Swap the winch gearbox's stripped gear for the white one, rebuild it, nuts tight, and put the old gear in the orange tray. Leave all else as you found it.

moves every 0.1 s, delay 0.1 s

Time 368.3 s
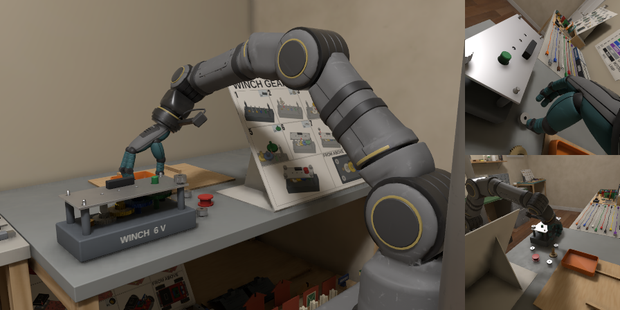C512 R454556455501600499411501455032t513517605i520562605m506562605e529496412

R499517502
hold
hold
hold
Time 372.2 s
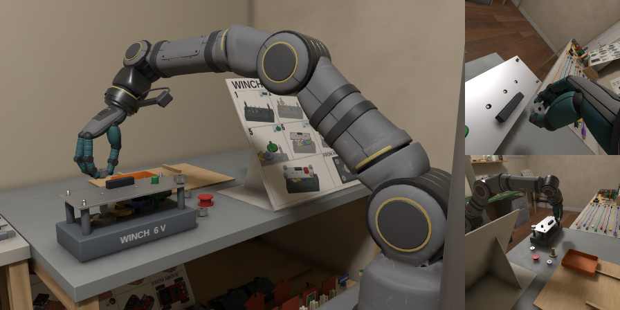C512 R438542428501600501429501430015t513526604i520554605m505554605e519499406

R481503465
R488508478500497501500
R495508490
R498505497500499501500
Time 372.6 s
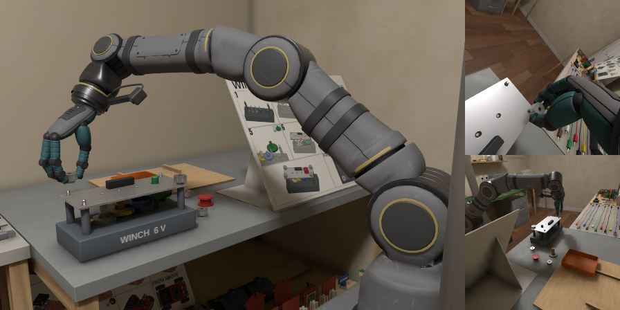C512 R432542417500600500434500425015t513526604i520554605m505554605e517500404

hold
hold
hold
hold
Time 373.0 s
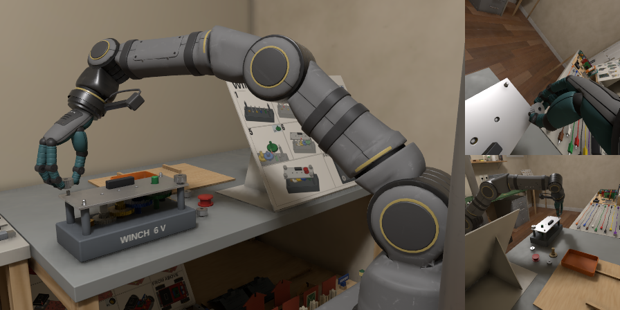C512 R431543416500600500434500425015t513526604i520554605m505554605e517500404

R501500502
R501501502
R501502502
R501503502
R501503501
R501503501
